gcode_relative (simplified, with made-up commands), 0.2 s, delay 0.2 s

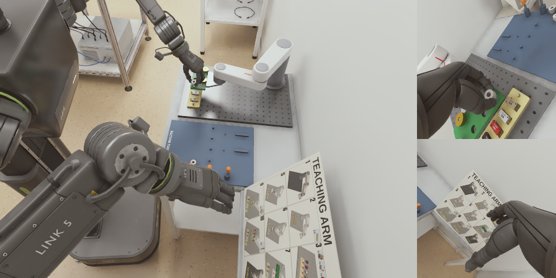R 443 -300 355, 0 0 -100, 100 0 0, 81, tips 13 -10 103, 18 89 104, 3 90 105, -11 90 102, -24 88 86. L 440 250 122, 2 1 -100, -88 48 -1, 11, tips 13 -27 104, 20 -51 105, 5 -51 105, -8 -36 47, -18 -35 43. Base. Camera 439 -487 807, 5 57 -82, 100 -5 2

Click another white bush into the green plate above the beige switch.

T2 G91 G1 X-0.4 Y0.5 Z-0.8 A-0.7 B0.4 C0.0 S0.0
